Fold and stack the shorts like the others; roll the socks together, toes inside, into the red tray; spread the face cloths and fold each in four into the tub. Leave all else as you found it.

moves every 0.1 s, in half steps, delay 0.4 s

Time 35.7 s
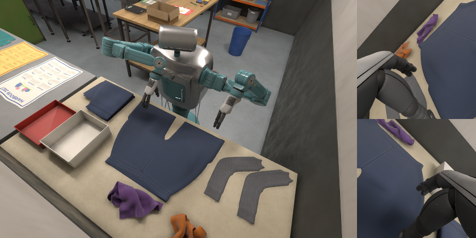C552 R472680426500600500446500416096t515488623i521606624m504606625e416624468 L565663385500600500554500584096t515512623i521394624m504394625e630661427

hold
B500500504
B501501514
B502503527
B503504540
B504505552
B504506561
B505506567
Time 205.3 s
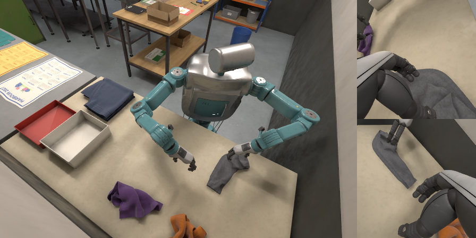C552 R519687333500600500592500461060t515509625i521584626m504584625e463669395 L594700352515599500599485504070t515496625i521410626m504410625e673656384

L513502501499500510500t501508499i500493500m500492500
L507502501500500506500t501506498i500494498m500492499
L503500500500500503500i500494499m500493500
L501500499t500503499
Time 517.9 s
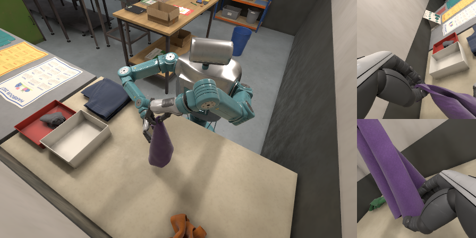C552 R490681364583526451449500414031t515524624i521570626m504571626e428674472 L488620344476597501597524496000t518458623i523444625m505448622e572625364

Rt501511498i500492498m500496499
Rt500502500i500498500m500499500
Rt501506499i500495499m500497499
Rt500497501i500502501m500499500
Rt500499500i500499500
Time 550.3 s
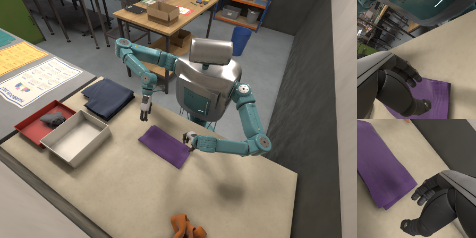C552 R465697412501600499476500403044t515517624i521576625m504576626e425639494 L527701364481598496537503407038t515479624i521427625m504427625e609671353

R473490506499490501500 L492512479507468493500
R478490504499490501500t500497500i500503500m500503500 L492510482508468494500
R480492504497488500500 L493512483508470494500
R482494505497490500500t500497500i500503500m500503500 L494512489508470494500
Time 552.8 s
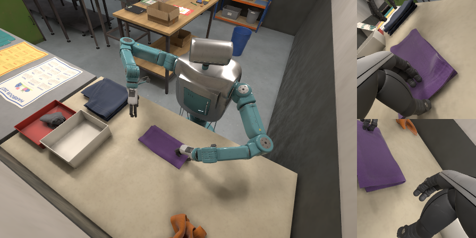C552 R449691416500600497498497400067t515506624i522588625m504588626e426646511 L523714355494600504584507447038t515479624i521427625m504427625e613675354

L500506500500500500500i499500500
hold
Lt500498500i500502500m500501500
Lt501492499i500505499m500502500
L499506501t502483497i500511498m500505499
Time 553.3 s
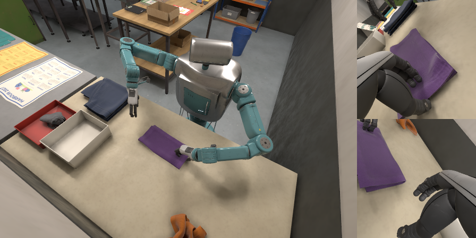C552 R449691416500600496498496400067t515506624i522588625m504588626e426646511 L523715355494600504584508446037t515479624i521427625m504427625e613675355

L499506501500500500500t502477493i499515496m500508498
L499506501501500501500t502480494i500514497m500508498
L499504501t501487496i500511498m500507499
L496504502m500504500
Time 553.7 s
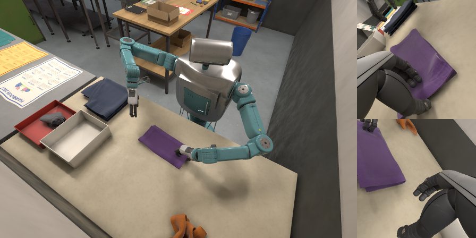C552 R449691416500600497498497400067t515506624i522588625m504588626e426646511 L523715355493600504584508446034t515477624i521428625m504428625e613675355

L496506502501500501500t500493498i500508498m500504500
L497506503t500491497i499509497m500504499
L497506503501500501500t500490497m500504500
L497506503503500503500i499509497m500504499
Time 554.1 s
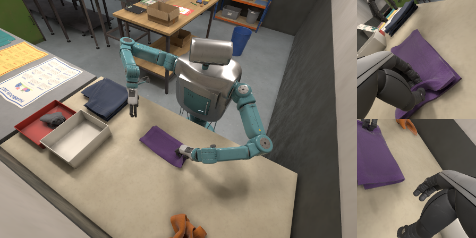C552 R449691416500600497498497400067t515506624i522588625m504588626e426646511 L522715356492600505584510447005t517458619i521440623m504436623e613676355

L496506502503500503500t501489497i500510497m500505500
L496506502503500503500t501489496i500511497m500505499
L496506502502500504500i500512496
L497506503503500505500t501487495i500513496m501505499
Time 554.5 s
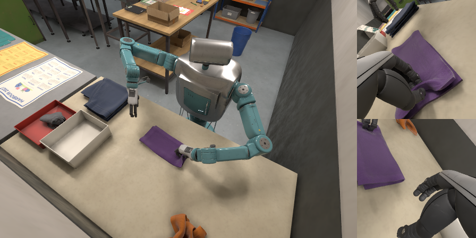C552 R449691416500600496498496400067t515506624i522588625m504588626e426646511 L521715356491599506584511447003t517458620i520441623m504439623e613676355

L497506503505500507500
L497506503505500507500
L499506501504500504500t500486494i499513495m500505498
L499506501503500503500t500485494m500506498
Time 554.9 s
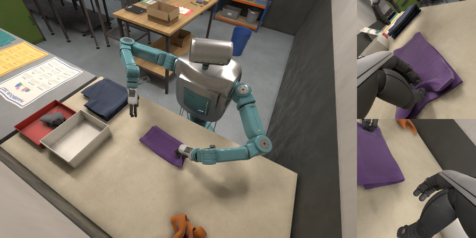C552 R449691416500600496498496400067t515506624i522588625m504588626e426646511 L520715357488599508583515447001t517458621i521441624m504441624e613677355

hold
hold
hold
Li498514495
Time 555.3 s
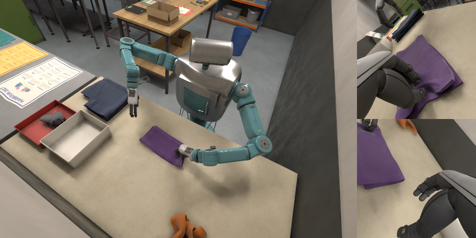C552 R449691416500600497498497400067t515506624i522588625m504588626e426646511 L520715357483598511583520448001t517458621i522442625m505442624e614679356

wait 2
Lt501484494
Lm500506498
hold
Li500515494
Lt501484493
L500504500m500507497
L499500501499500499500
L496494502
L495488503498502496500
L493482505498502496500t501483493
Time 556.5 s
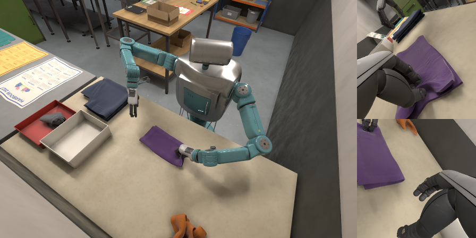C552 R449691416500600496498497400067t515506624i522588625m504588626e426646511 L520715357482598511583521448001t517458622i521442625m504443625e614679356

L490480505496500496500
L489480506496500496500
L486480509497500495500
L484482509498500496500
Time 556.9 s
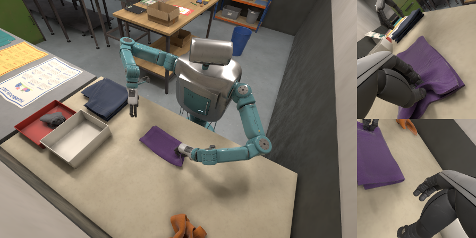C552 R449691416500600497498497400067t515506624i522588625m504588626e426646511 L519713358484598511583519447000t517458622i522442625m504443625e613678355

L484484509498500496500
L484486509498500496500
L484484509497500497500
L485486508497500497500
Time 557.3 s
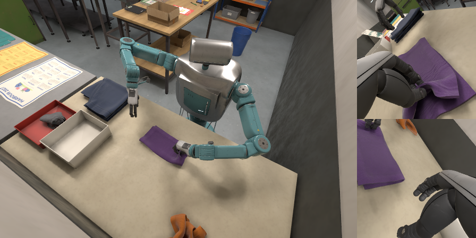C552 R449691416500600497498497400067t515506624i522588625m504588626e426646511 L516709359488599508583515447000t517458622i522442625m504443625e610675354

L486488506
L490492505500500497500
L495494503
hold
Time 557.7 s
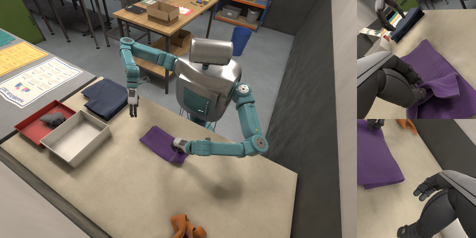C552 R449691416500600497498497400067t515506624i522588625m504588626e426646511 L513706361490599506584512446000t517458622i522442625m504443625e606673353

hold
hold
L503502497502500504500
L507504495505500507500
